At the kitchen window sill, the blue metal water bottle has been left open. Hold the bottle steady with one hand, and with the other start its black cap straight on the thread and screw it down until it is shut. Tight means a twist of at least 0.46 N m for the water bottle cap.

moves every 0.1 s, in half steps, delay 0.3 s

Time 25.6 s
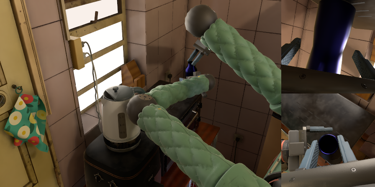C530 R568646587441579482470500595040e557559483 L568670589479534592402500478110e501628441

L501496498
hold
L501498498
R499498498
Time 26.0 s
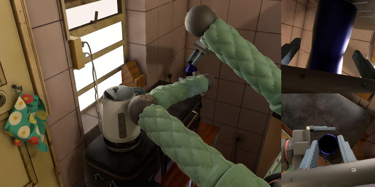C530 R568645586441579482470500595040e557559483 L568670590479534592402500478110e502628442

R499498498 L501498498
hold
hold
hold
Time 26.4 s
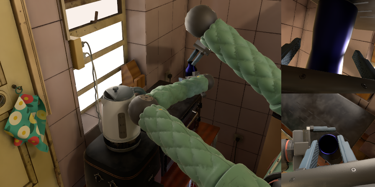C530 R568646587441579482470500595040e557560483 L568671591479534592402500478110e502629442

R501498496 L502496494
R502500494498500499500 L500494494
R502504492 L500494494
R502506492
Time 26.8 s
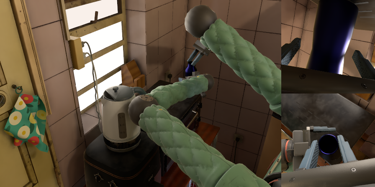C530 R568646587441579482470500595040e557560484 L568671591479534592402500478110e502629442

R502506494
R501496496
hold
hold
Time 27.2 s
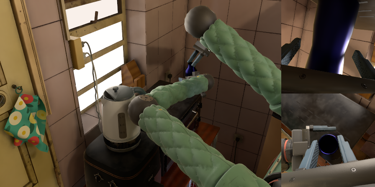C530 R568647586441579481470500595040e557560484 L568670591479534592402500478110e502629442

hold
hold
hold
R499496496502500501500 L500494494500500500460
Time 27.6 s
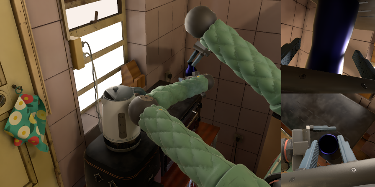C530 R568647586441579481470501595040e557560484 L568671591479534592402500478110e502629442

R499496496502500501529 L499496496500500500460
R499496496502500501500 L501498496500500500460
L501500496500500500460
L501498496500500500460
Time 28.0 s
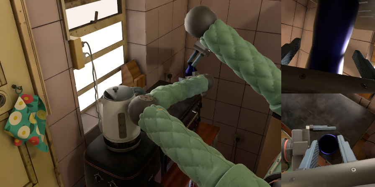C530 R568647586441579481470500595040e557560484 L568670590479534592402500478110e502629442

L501496496500500500490
L501496496500500500490
L501496496500500500490
hold
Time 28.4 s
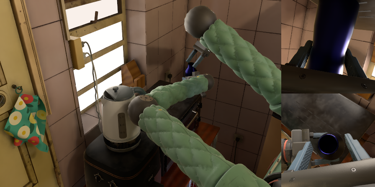C530 R568647586441579482470500595069e557560484 L568671590479534592402500478065e502629442

hold
hold
hold
hold
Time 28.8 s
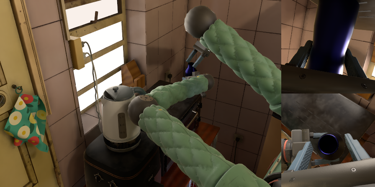C530 R568647586441579482470500595069e557560484 L568671590479534592402500478064e502629442

hold
R503494495 L502496494
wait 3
R501486496
R497474495
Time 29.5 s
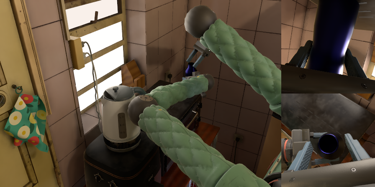C530 R568647586441579482470500595069e557560483 L568671590479534592402500478064e502629442

R488454492501500498500
R470446490501498498500
R438460483501496496500
R408484479502494494500
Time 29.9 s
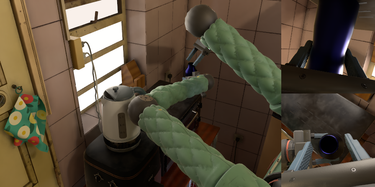C530 R567642586442579482470500595069e557558481 L568671590479534592402500478064e502629442

R392506477502494492500
R394518480504494493500
R399530481503494495500
R404536480503494495500
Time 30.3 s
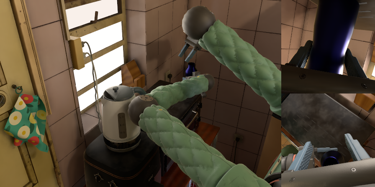C530 R553638583445581480467500594069e553559475 L568671590479534592402500478064e502629442

R404540478503494495500
R404542478503494495500e481532501
R404542480502494494500e497512512
R407538483502496494500e506504522
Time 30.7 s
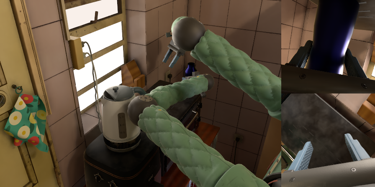C530 R532645580450584480463500593069e544566468 L568671590479534592402500478064e502629442

R407540483503496497500e494522521
R405542483503496497500e489534524
R403548484e483548526
R404548487502498499500e478560527
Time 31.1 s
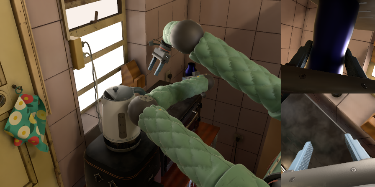C530 R511655576454586479459500591069e542568465 L568671590479534592402500478064e502629442

R406552487e474570528
R404552487e475574531
R408550490e478574536
R411550491
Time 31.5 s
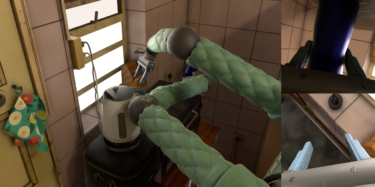C530 R491666574457588479457500590069e539573465 L568671590479534592402500478064e502629442

R420546491
R432538490
R451526491
R471514494
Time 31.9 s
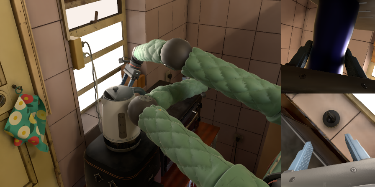C530 R470678572457588479457500590069e534587468 L568671590479534592402500478064e503629442

R489502495
hold
hold
hold
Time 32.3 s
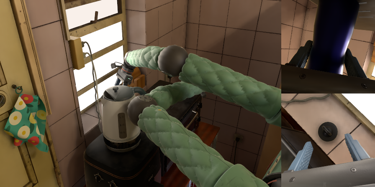C530 R462683572456588479457500590069e532592469 L568671590479534592402500478064e503629442

R497504495
R493512494
R484526490
R479536486
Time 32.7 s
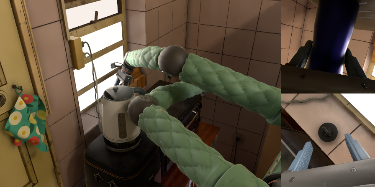C530 R462683572456587479457500590069e532592469 L568671590479534592402500478064e503629442

R476544483
R477542486
R483532487
R492516492
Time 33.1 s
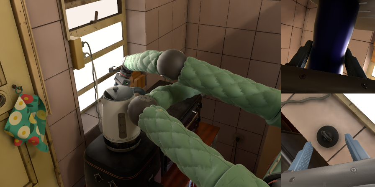C530 R458690570456588479457500590069e531596469 L568671590479534592402500478064e502629442

R498502493
hold
R501496496
R501496496500500500460
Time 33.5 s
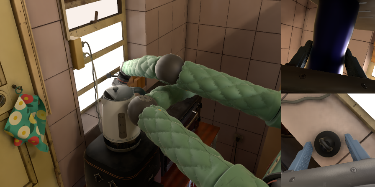C530 R455696568456588479457500590069e529600470 L568671590479534592402500478064e503629442

R501498496500500500460
R499496496500500500460
R501496496500500500490
R501496496500500500490
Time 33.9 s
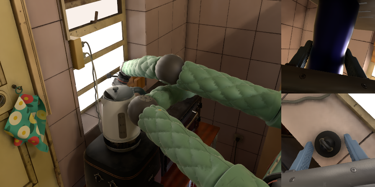C530 R455696568456587479457500590053e529600470 L568671590479534592402500478064e503629442

R505490497500500500490
R507482498
R512468501
R514458502
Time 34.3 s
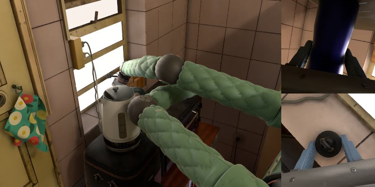C530 R455696568456587479457500590052e530600470 L568671590479534592402500478064e503629442

R514460502
R511476497
R507486498
R501492496
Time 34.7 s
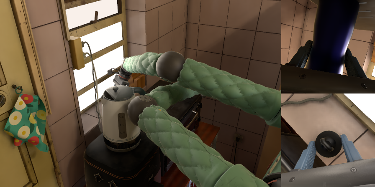C530 R458689569456587479457500590052e530596469 L568671590479534592402500478064e503629442

hold
hold
R511488499
R523478500
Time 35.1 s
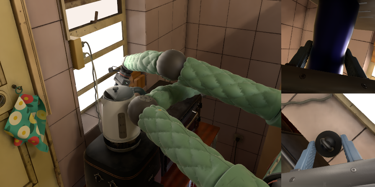C530 R458688569456587479457500590052e531596469 L568671590479534592402500478064e503629442

R541462503499502502500e513490522
R557450503e517476521
R575436508499502504500
R587428509
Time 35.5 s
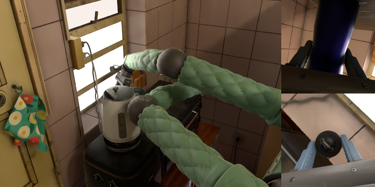C530 R462686570456587479457500590052e531594468 L568671590479534592402500478064e503629442

R589426507497500503500
R587426509498502501500
R587426509498502501500
R587426509499502504500
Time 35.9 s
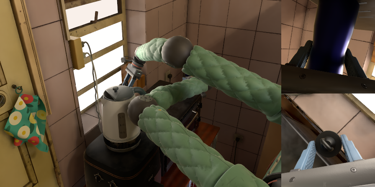C530 R480671573453586479458499591052e536579466 L568671590479534592402500478064e503629442

R589424509499502504500
R592424510497502503500
R593430508
R597436510499502502500e536468535
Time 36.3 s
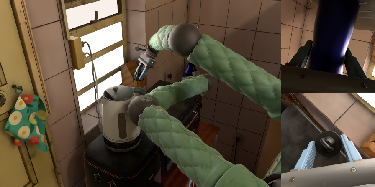C530 R498656576450584479460499592052e543568466 L568671590479534592402500478064e502629442

R599444510499502504500
R605452512499502504500
R607462512497502503500
R608470513497502503500
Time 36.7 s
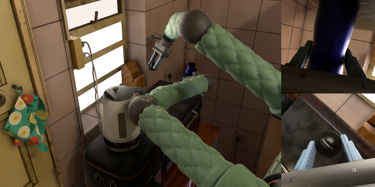C530 R516644578448583479462500592052e548560467 L568671590479534592402500478064e502629442

R610478513499502504500
R613484512499502504500
R611488511
R611490511499502502500
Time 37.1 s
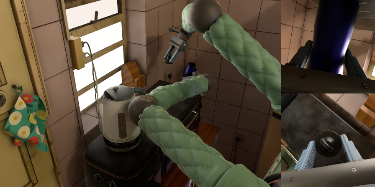C530 R542637582445581479463500593052e559550473 L568671590479534592402500478064e502629442

R595502509499502502500e540498558
R577514506499502502500e532506558
R545520504
R515520498500500500500
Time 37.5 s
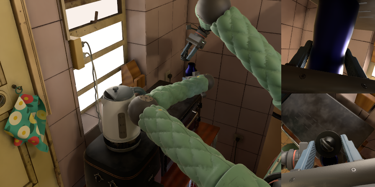C530 R564637585443579479465500594052e568545480 L568671590479534592402500478064e502629442

R499512496
hold
R501496496
R503496495
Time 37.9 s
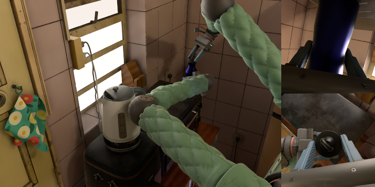C530 R570641586442579479465500594052e570546484 L568671590480534592402500478064e502629442

hold
hold
R499498496
R497504495
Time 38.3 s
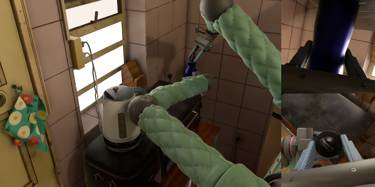C530 R570641586442579479465500594052e570546484 L568671590479534592402500478064e502629442

R497506495
R497506495
R497504495
R495500495
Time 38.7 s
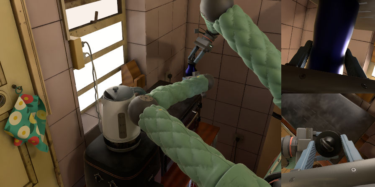C530 R570642586442579479465500594052e570546484 L568671590479534592402500478064e502629442

R493498494501500496500
R496500493505500489500
R498504493507500483500
R499504496508500479500
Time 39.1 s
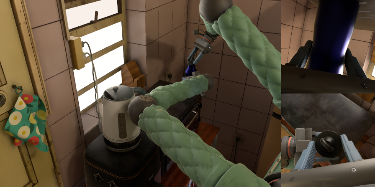C530 R568644586443579479465500594052e569547484 L568671590479534592402500478064e502629442

R499506496507500483500
R501506496
R503508497
R505508497
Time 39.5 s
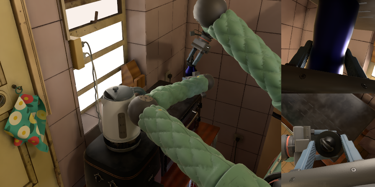C530 R568645586453586482465500594052e564550480 L568671590479534592402500478064e502629442

R503508497
R501496496
L499496496
hold
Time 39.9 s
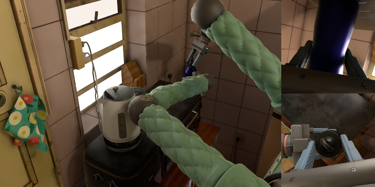C530 R568646586454587483465500594052e562551480 L568671590479534592402499478064e502629442

hold
hold
hold
Re509506521
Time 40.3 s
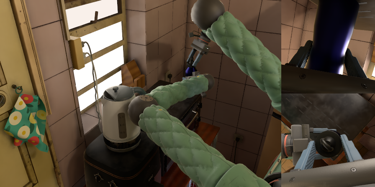C530 R568646586455587483465500594052e561551480 L568671590479535592402500478064e502629442

Re527488524
Re542474528 L501496496
Re550472530
R503496497e552474531
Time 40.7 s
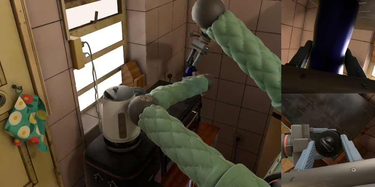C530 R568646586454587483465500594052e562551480 L568671590479534592402500478064e502629442

Re554476531
R501496496500500500513e544484530
Re520500526 L499496496
hold
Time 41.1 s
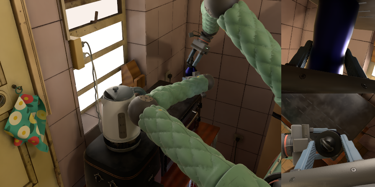C530 R568646586454587483465500594052e573542481 L568671590479534592402500478064e502629442

hold
R499496496503500497500
R501496496504500493500
R501498496506500485500
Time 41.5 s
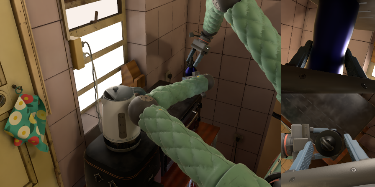C530 R568647586454587483465500594065e579537482 L568671590479534592402500478064e502629442

R501500496509500475500
R501502496513500468500
R501502496514500464500
R503502497514500462500
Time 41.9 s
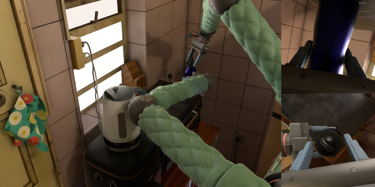C530 R568647586461591486465500594065e576538480 L568671590479534592402500478064e502629442

R503500497514500464500e439554481
R503498497512500470500e456542488
R505498497508500479500
R505498497506500487500 L505496497
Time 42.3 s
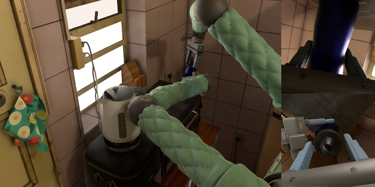C530 R569648586489599496465500594065e559548468 L568671590479534592402500478064e502629442

R503496497
R501496496501500498500
R501496496501500498460
R499496496500500500460
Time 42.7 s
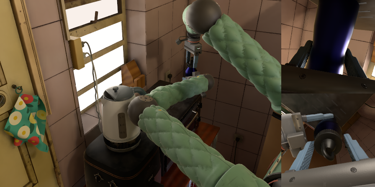C530 R569648586499600500465499594065e555551465 L568671590479534592402500478064e502629442

R499496496500500500460 L499496496
R501496496500500500460
R501496496500500500490
R501496496500500500490
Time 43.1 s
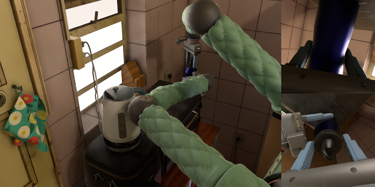C530 R569648586500600500465500594053e554551465 L568671590479534592402500478064e502629442

R501496496500500500490
hold
hold
hold
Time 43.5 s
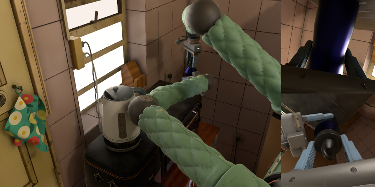C530 R569648586500600500465500594052e554551465 L568671590479534592402500478064e502629442

hold
R501496496500508500500
R501498496500522500500
R501500496500540500500
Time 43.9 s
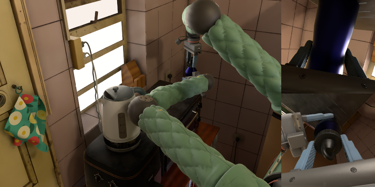C530 R569648586500600500465500594052e554551465 L568671590479534592402500478064e502629442

R501502496501560498500
R501502496501574498500
R501502496500574500500
R501500496500576500500
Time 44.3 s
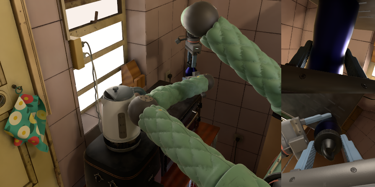C530 R569648586500600500492500600052e551555464 L568671590479534592402500478064e502629442

R501500496500576500500
R501500496500578500500
R501498496500576500500e478544519
R502498494500578500500
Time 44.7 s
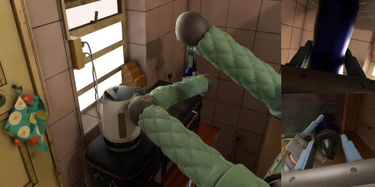C530 R569648586500600500538500592052e546561464 L568671590480534592402500478064e502629442

R502500494500576500500e481540516
R502500494500578500500
R501500496500578500500
R501498496500576500500
